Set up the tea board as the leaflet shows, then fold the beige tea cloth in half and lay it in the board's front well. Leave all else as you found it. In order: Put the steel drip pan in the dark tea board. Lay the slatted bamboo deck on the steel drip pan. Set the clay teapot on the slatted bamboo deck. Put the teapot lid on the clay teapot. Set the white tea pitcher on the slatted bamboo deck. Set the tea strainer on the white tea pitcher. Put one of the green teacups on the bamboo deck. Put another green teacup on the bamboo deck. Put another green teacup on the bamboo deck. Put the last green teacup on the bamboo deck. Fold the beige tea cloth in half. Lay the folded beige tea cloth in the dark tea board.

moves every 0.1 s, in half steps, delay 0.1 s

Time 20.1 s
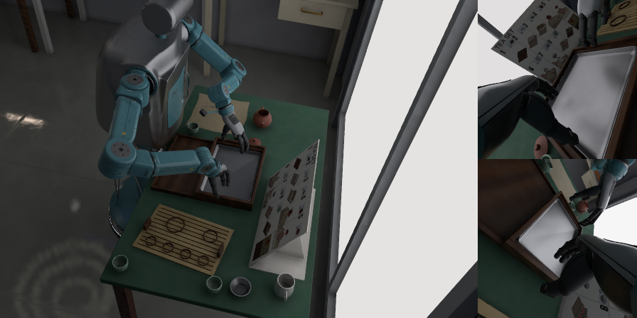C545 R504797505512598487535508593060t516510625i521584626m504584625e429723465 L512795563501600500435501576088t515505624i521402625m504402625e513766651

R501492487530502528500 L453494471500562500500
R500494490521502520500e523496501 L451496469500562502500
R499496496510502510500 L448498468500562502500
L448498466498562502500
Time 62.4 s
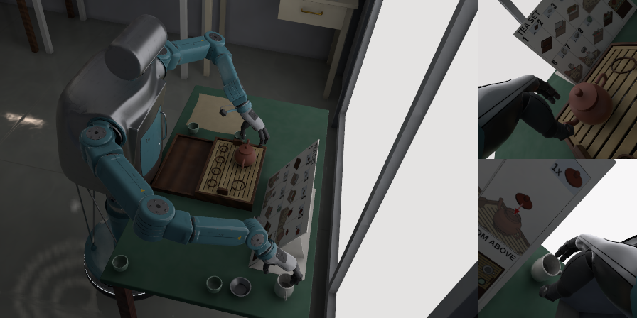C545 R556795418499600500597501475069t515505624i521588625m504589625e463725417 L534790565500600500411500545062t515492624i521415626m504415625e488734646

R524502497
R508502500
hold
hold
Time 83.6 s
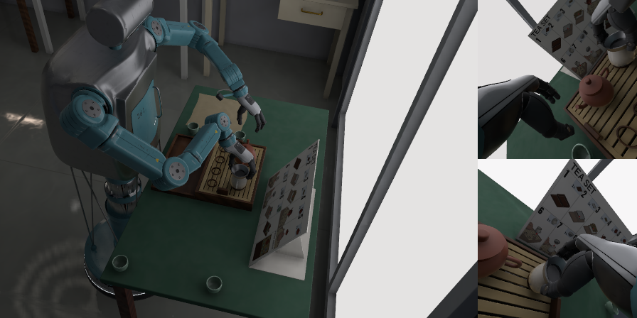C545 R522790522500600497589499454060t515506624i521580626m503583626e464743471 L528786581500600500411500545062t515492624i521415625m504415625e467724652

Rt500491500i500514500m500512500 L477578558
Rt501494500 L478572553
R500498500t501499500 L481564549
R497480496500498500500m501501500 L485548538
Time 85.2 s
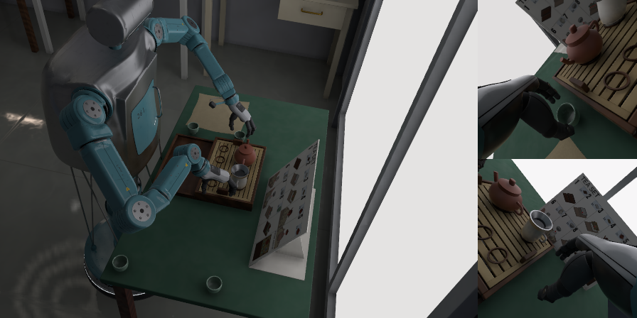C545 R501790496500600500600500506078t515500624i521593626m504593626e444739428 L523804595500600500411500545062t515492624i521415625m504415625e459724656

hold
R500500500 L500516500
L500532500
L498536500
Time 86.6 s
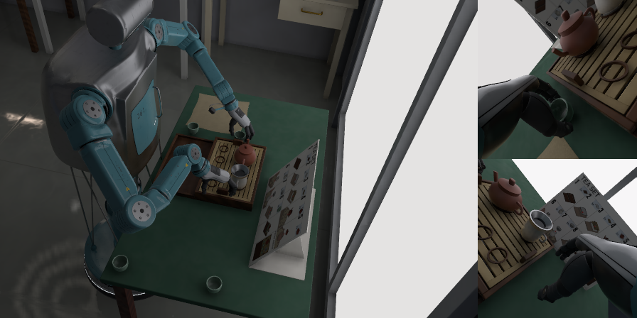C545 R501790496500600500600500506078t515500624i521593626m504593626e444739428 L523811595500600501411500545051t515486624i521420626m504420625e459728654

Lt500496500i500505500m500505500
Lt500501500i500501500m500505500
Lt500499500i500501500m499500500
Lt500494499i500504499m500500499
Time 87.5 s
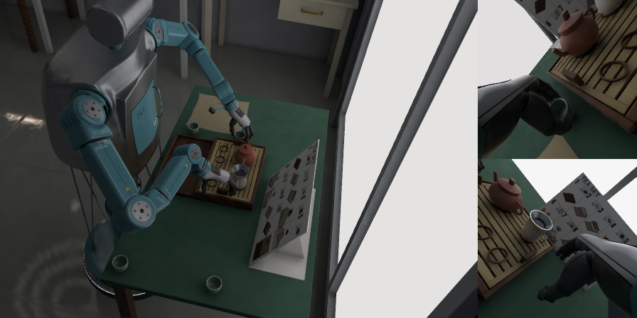C545 R501790496500600500600500506078t515500624i521593626m504593626e444739428 L523811595500600501411500545043t515483624i522424625m504424625e459728654

L500448500
L500424500
L484420503
L457436507
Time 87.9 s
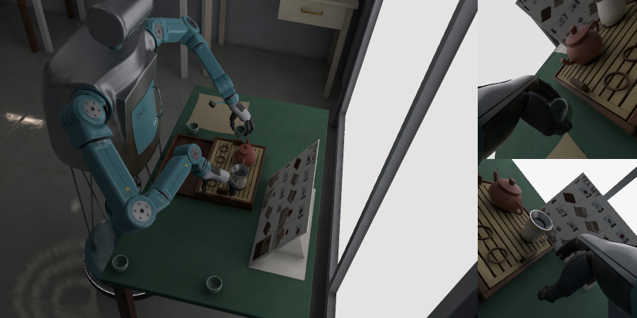C545 R501790496500600500600500506078t515500624i521593626m504593626e444739428 L522796595500600501411500545043t515483624i522425625m504425625e459719658

L443462491
L446486458498500500500
L456502427e511540483
L470506412
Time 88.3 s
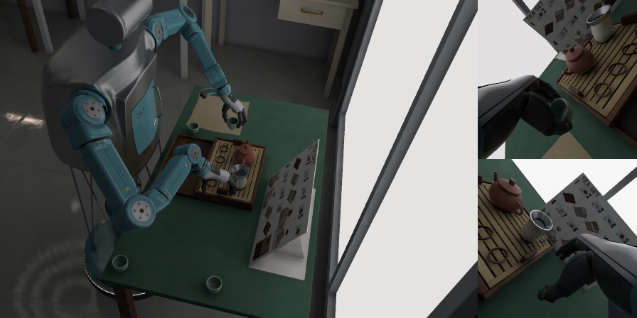C545 R501790496500600500600500506078t515500624i521593626m504593626e444739428 L510792587500600500411500545043t515483624i522425625m504425625e457718659

L480508412
L482516422
L488522443
L496526470
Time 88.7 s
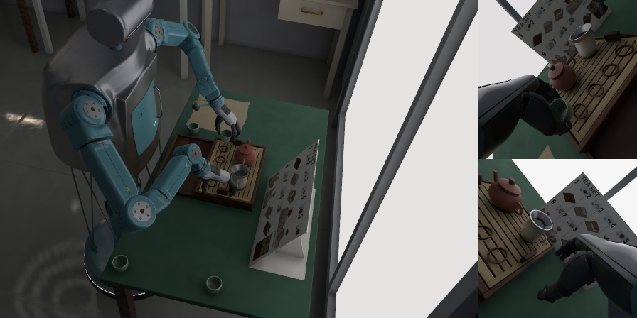C545 R501790495500600500600500506078t515500624i521593626m504593626e444739428 L507795571500600500411500545043t515483624i522425625m504425625e460733650

L498522490
L498512498
hold
hold
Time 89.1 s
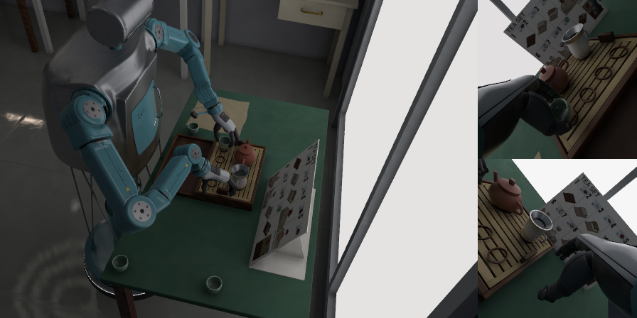C545 R501790496500600500600500506078t515500624i521593626m504593626e444739428 L506798570500600500411500545043t515483624i522425625m504425625e460735649

hold
L500502502
L503506504
L503508504
L500510502
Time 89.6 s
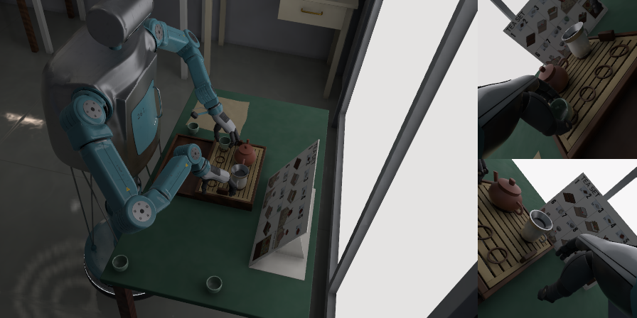C545 R501790496500600500600500506078t515500624i521593626m504593626e444739428 L507799570500600500411500545043t515483624i522425625m504425625e460735649

L500510500
L500512500
L500512500
L502512500
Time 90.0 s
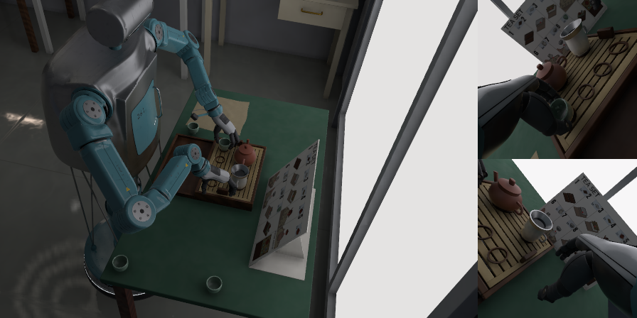C545 R501790496500600500600500506078t515500624i521593626m504593626e444739428 L507801570500600500411500545043t516483624i522425625m504425625e459736649

L500500500
L500498502
hold
hold
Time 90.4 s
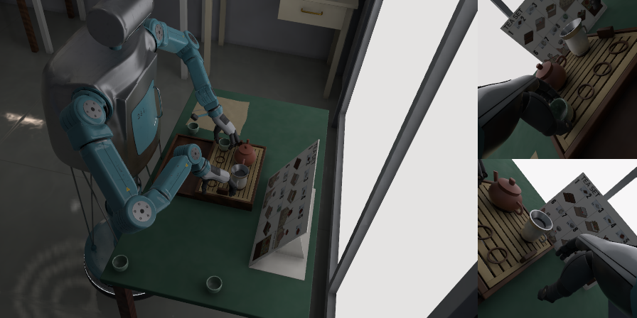C545 R501790496500600500600500506078t515500624i521593626m504593626e444739428 L507801570500600500411500545043t516483624i522425625m504425625e460736649

hold
hold
R483504487t500504500i500497500m500497500 Lt501491499i499505499m500502500
R465506470t500505500i500496500m500495500 Lt500498500i500501500m500501500
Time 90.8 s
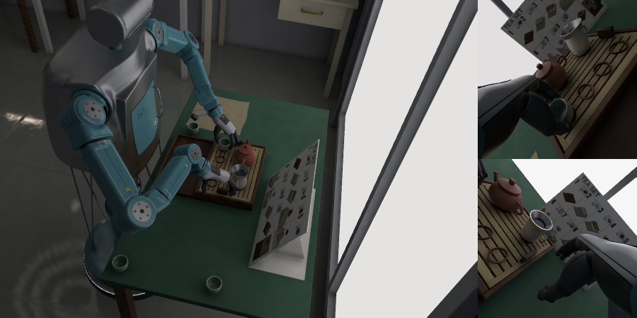C545 R499790494500600500600500506074t515502624i521592626m504592626e443739427 L507801570500600500411500545044t516483624i522425625m504425625e459736649

R443510453i500496500 Lt500501500i500499500m500499500
R429514441t500504500i500496500m500495500 Lt500501500i500499500m500499500
R422516437t500501500i501500500m500500499 Lt500502500i500498500m500498500
R419516433t500505500i500497500m500499499 Lt500502500i500497500m500497500
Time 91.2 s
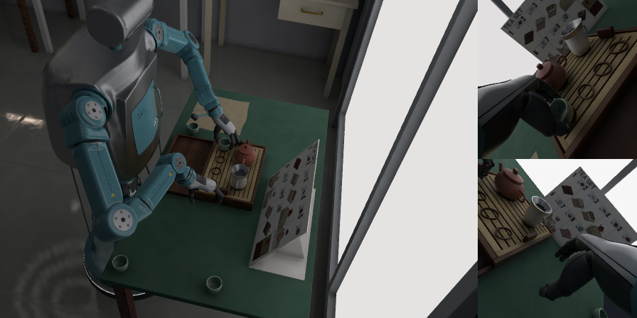C545 R486792483500600500600500506066t515506624i521588625m504587625e428736416 L507801570500600500411500545047t516485624i522423625m504424625e459736649

R419516433t500501500i500498500m500498500e418452448 Lt500507500i500493500m500493500
R419518433t500503500m500498500e419444453 Li500493500m500492500
R421516435t500508500i500495500m500496500e418440460 Li499495500
R419516433t500502500i500499500m500499500e422434467 L500496500t500501500
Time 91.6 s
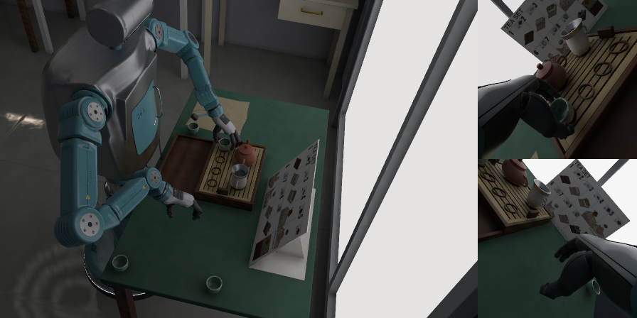C545 R466796467500600500600500506057t515512625i521584626m504585625e410724406 L507801570500600500411500545061t516492624i521416625m503415625e459736649

R419516433t500498500 L498480500
R421516435 L495462505500504500500i500499500
R419516433 L480450522500520500500
R419516433 L462446543500538500500
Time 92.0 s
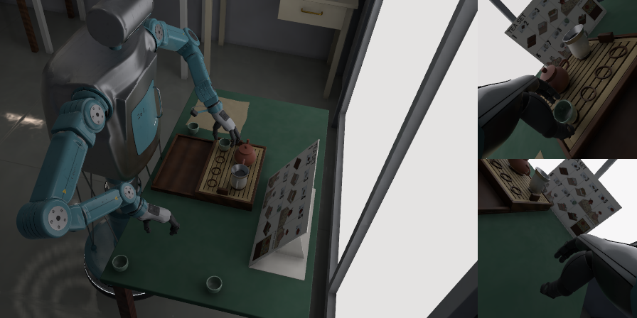C545 R451799454500600500600500506061t515509625i521585625m504585625e396709401 L505794572500600500414500551062t516492624i521415625m504415625e460730653

R419516435 L447464560500548500500
R421518435500502500500 L439486570500548500500
R426516438 L438498568500542502500
R433512444 L447500560498534502500
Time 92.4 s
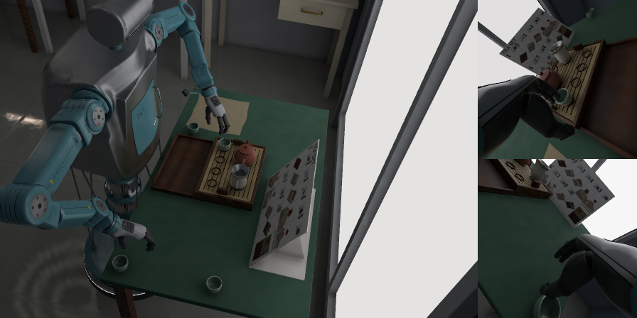C545 R432803439501600500600500505061t515508625i521585625m504585625e390696401 L491789588500600500438500578062t516492624i521415625m504415625e453706664

R451510459 L460502545498522502500
R468506472 L474502530500514502500
R485504485500500502500 L487500515
L495500507
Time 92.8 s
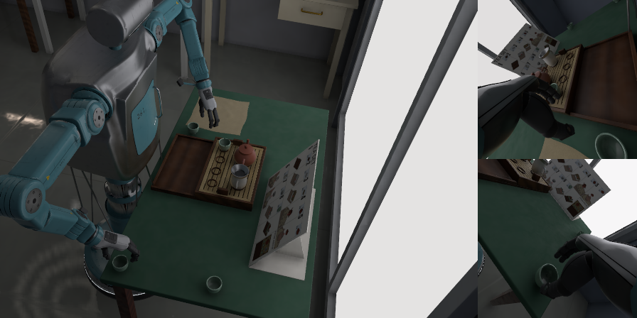C545 R426804434500600500600500505061t515508625i521585625m504585625e389692401 L487789593500600500445500584062t516492624i521415625m504415625e451697665

L498500500500500500500
hold
hold
R500516502
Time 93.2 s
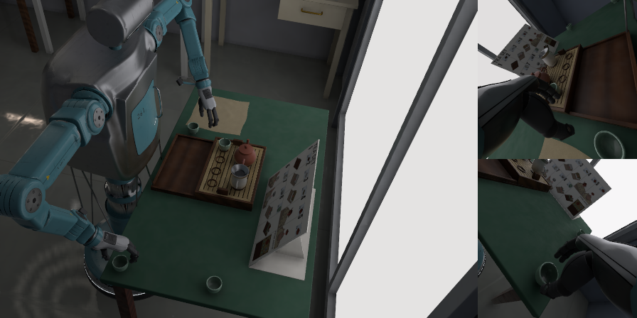C545 R426804434500600500600500505061t515508625i521585625m504585625e389692401 L487789593500600500445500584062t516492624i521415625m504415625e451696665

R500530502
R500534500500500498500
R500528500
R500516500
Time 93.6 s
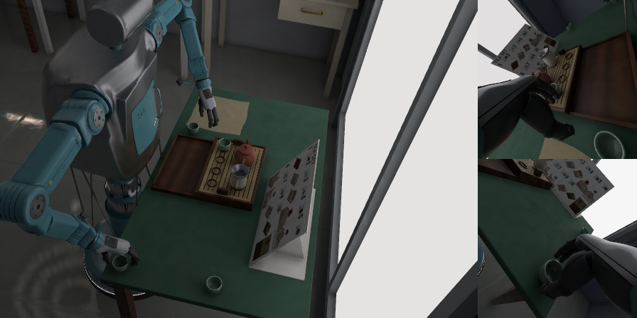C545 R426811434501600500600499505061t515508625i521585625m504585625e390699401 L487789593500600500445500584062t516492624i521415625m504415625e451696665

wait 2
Rt500502500i500497500m500497500
Rt500505500i500495500m500495500
hold
Rt500504500i500495500m500495500
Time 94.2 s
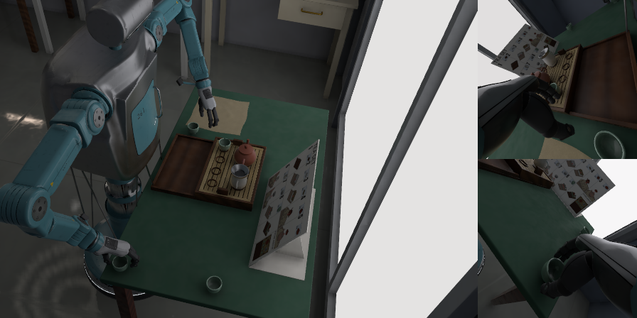C545 R426811434501600500600499505055t515511625i521582625m505581625e390699401 L487789593500600500445500584062t516492624i521415625m504415625e451696665

Rt500504500i500495500m500495500
Rt500504500i500495500m500495500
Rt500504500i500495500m500495500
Rt500499500i500495500m499500500
